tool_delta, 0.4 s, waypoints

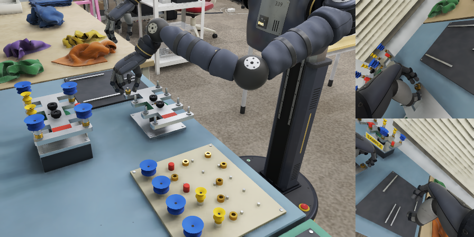R -213 364 1188, 1 100 0, -87 0 -49, 37, tips 15 21 124, 24 72 125, 6 73 125, -10 40 66, -21 39 59. L -163 462 947, 0 100 0, 99 0 17, 27, tips 15 -26 124, 24 -68 125, 6 -68 125, -10 -41 62, -21 -39 58. Base. Camera 547, 0 52 85, 100 -1 0

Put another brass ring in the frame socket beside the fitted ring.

R500500500500500500501t500500500i500500500m500500501r500500500l499500500 L491507474500500500501t500501500i499500500m500500500r500500503l500500502 B500500500
